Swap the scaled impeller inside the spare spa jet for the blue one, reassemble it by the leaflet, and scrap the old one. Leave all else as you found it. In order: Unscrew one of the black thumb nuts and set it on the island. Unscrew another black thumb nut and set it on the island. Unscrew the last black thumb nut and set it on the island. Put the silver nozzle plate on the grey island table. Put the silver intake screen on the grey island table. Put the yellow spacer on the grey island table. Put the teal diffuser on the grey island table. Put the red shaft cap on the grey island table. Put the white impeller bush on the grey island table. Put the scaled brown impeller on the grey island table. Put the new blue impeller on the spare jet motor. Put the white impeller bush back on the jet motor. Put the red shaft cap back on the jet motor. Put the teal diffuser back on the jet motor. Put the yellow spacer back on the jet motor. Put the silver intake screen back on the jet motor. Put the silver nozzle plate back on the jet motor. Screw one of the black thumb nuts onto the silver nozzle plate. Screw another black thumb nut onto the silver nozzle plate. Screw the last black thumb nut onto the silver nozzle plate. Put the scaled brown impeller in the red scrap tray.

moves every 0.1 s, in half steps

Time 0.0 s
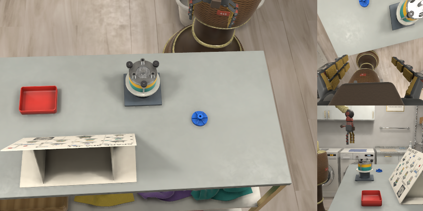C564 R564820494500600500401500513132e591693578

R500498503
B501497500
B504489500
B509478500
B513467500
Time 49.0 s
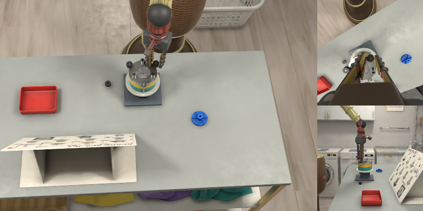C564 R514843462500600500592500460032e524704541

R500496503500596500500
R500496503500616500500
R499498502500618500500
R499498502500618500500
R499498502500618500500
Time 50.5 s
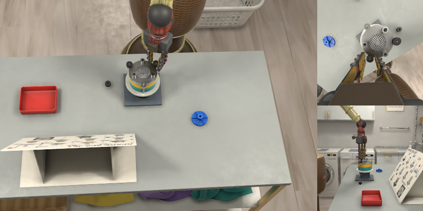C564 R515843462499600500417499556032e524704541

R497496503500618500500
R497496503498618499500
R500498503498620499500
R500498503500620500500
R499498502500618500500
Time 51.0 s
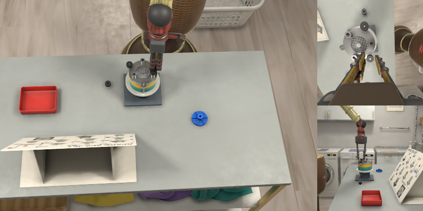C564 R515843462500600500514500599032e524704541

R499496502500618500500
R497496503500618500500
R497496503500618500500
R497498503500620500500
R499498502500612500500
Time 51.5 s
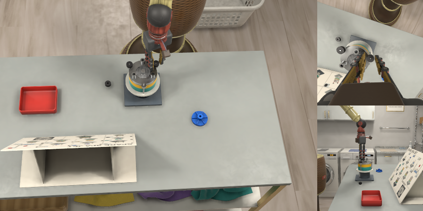C564 R515843462500600500595500531032e524704541

R500496503499568502500
R500496503499524502500
hold
hold
R497498503500498500483
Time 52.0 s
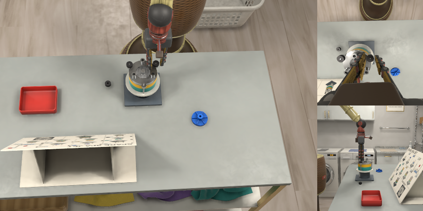C564 R515843462499600500599501511032e524704541

hold
hold
R499496502500490500500
R499496502500448500500
R499496502500406500500
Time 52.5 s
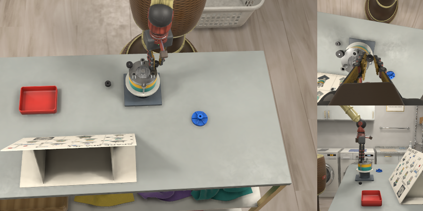C564 R515843462499600500593500537023e524704541

R496496502500386500500
R496496502500380500500
R496496502500380500500
R496496502501380498500
R496496502501380498500
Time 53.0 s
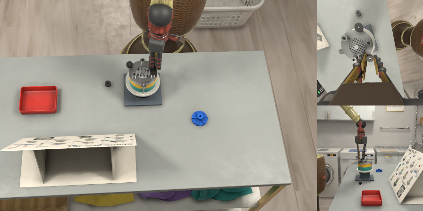C564 R515843462500600500508500600022e524704541

R496496502500382500500
R496496502500382500500
R497496500500380500500
R497496500500380500500
R497496500500382500500
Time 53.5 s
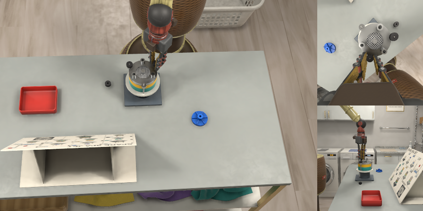C564 R515843462500600500414500551022e524704541

R497496500500382500500
R497496500500380500500
R497496500500380500500
R499496502500380500500
R499496502500380500500
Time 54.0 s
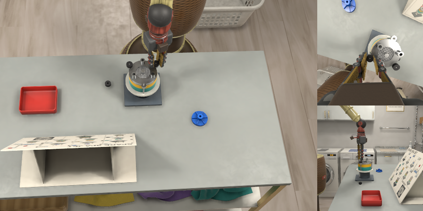C564 R515843462500600500417500444022e524704541

R497496503500382500500
R497496503500382500500
R497496503500382500500
R497496503500380500500
R497496503500380500500
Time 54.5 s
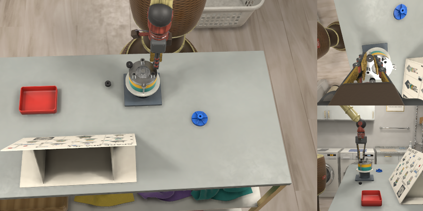C564 R515843462500600500514500401022e524704541

R497496503500382500500
R497496503500382500500
R497496503500380500500
R497496503500388500500
R496496502500432500500
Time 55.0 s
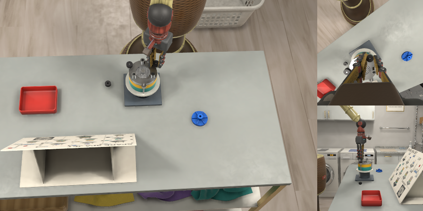C564 R515843462500600500593500463022e524704541

R496496502500476500500
hold
hold
R496496502500502500510
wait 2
R496496502500510500500
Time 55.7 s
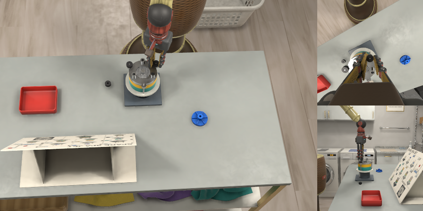C564 R515843462500600500594500467025e524704541

R497496503500552500500
R499496504500596500500
R500496503500616500500
R500498503500618500500
R499498502500618500500
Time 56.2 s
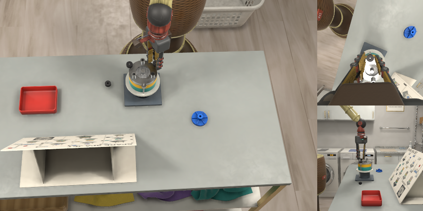C564 R515843462500600500540500408032e524704541

R497498503500620500500
R497496503500620500500
R497496503500618500500
R499496502500618500500
R499496502500618500500
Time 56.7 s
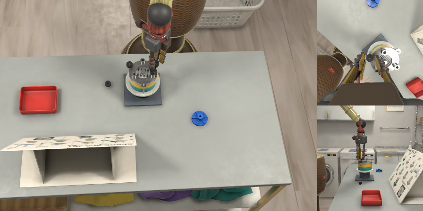C564 R515843462500600500435500424032e524704541

R499498502500620500500
R499498504500620500500
R499496504500618500500
R499496502500618500500
R499496502500618500500
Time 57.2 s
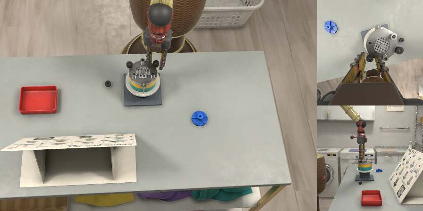C564 R515843462499600500403499526032e524704541

R497498503500618500500
R497498503498620499500
R497496503498620499500
R499496502500618500500
R499496502500618500500
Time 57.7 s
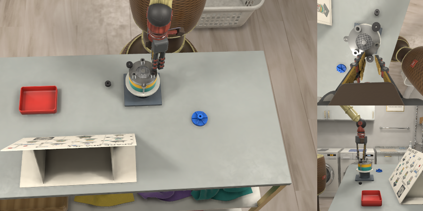C564 R515843462500600500481500598032e524704541

R500498503500618500500
R499498504500618500500
R499498504500618500500
R499496502500620500500
R499496502499620502500
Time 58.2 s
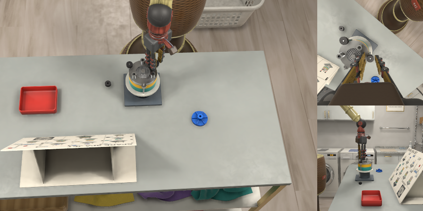C564 R515843462500600500580500560032e524704541

R499496502499610502500
R497498503500568500500
R497496503500524500500
hold
hold
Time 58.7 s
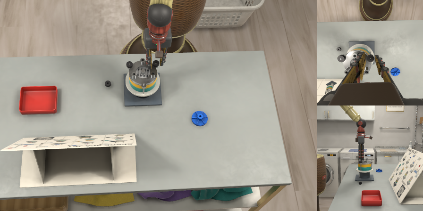C564 R515843462500600500599500511032e524704541

hold
R499498502
R499498502500500500483
hold
hold
R499496504498498499500
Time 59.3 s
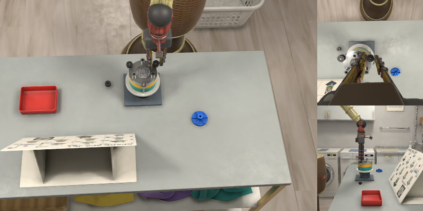C564 R515843462500600500599500511027e524704541

R499496504498472499500
R497496503500424500500
R496496502500392500500
R497496500500382500500
R497496500500382500500
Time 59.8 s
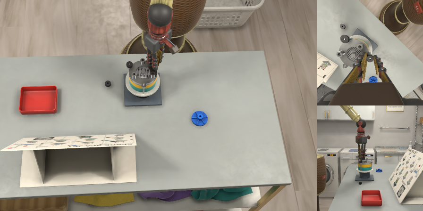C564 R515843462500600500560500580022e524704541

R497496500500382500500
R497496500500380500500
R496496502500380500500
R497496503500382500500
R497496503500382500500
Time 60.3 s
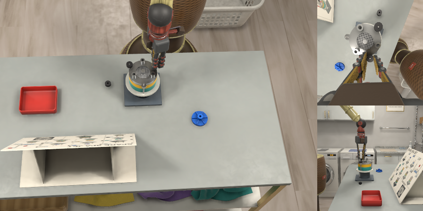C564 R515843462500600500454500589022e524704541

R497496503500380500500
R497496503500380500500
R497498503500382500500
R497498503500382500500
R497498503500382500500
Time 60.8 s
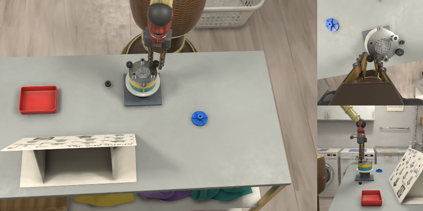C564 R515843462500600500400500497022e524704541

R497498503500382500500
R497498503500380500500
R497498503502380501500
R496498502502382501500
R496498502500382500500
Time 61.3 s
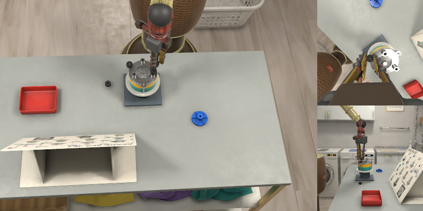C564 R515843462500600500459500409022e524704541

R496498502500380500500
R496498502500380500500
R497498503500382500500
R496498502500382500500
R496498502500380500500
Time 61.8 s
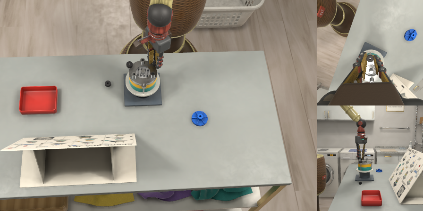C564 R515843462500600501564500423022e524704541

R496498502500380500500
R496496502497408500500
R496492502497456500500
R496490502
hold
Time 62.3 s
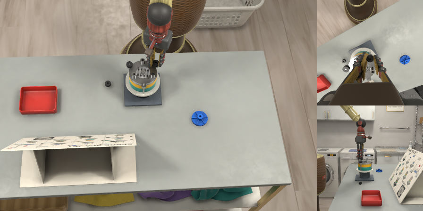C564 R515842462500600500594500467022e524704542

hold
R499482502
R496468502500504500500
R495450503500520500500
R488442505500542500500
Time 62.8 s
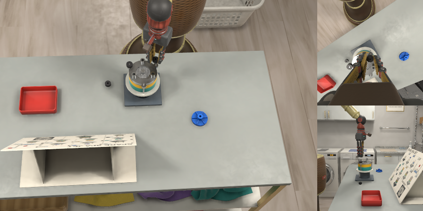C564 R514835462500600500590500457022e524702545

R458450511500566500500
R426468518500584500500
R401488522500592500500
R387504526502594501500
R387530526502594501500
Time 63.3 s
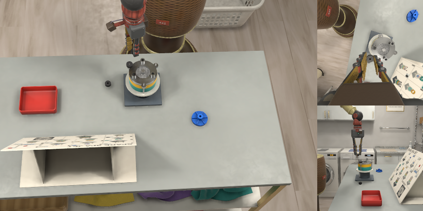C564 R491831467501600500531499405022e518700549

R397554524502594501500
R418580521500594503500
R437600517500594503500
R451610513500594503500
R460610510500594503500
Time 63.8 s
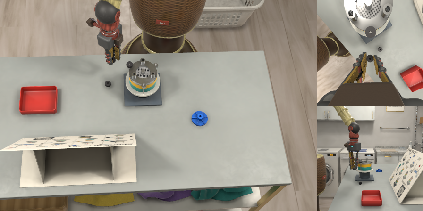C564 R472856471501600500446501416022e505709538

R468602509500592503500
R478592510500592503500
R490572505497594503500
R500556503499590502500
R503534503499574502500
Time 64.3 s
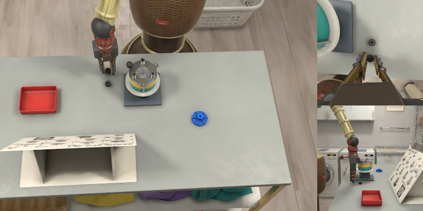C564 R467877472500600500401500486022e497722528

R503520503500554500500
R502508501500528500500
R502500501
hold
hold
hold
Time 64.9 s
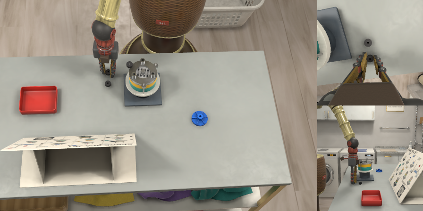C564 R467879472500600500400500504022e496723526

R502498501
R504498501
hold
hold
hold
R502496501500502500513
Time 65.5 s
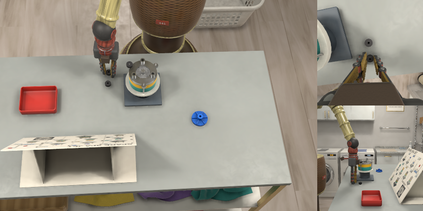C564 R468879472500600500400500504022e496724526

hold
R502496501
hold
hold
R502494501
